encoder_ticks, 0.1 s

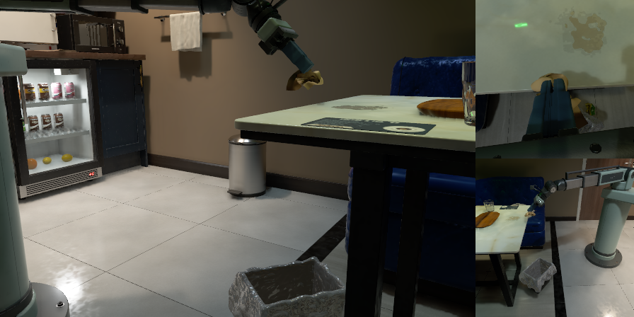R joints 18 87 126 126 -21 -46 -150, 885 -324 804, 54 -44 -72, -63 -78 0, 2. Camera 555 -1186 797, 19 96 -22, 98 -20 0
2249,3037,126,126,1815,1519,340,2

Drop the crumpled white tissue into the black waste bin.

2243,3037,122,122,1818,1516,339,4
